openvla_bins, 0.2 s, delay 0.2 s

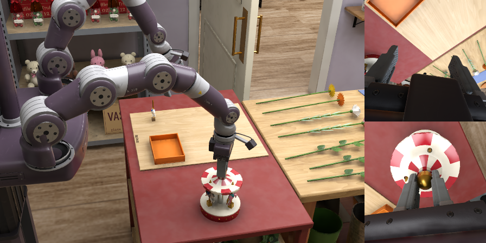R 131 159 1466, -1 84 54, -26 52 -81, 25. L -26 -137 1674, 30 73 61, 57 -65 50, 94. Base. Camera 1093, 1 -84 -54

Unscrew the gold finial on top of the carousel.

128 128 128 128 125 127 95 128 128 128 128 128 128 255 128 128 128
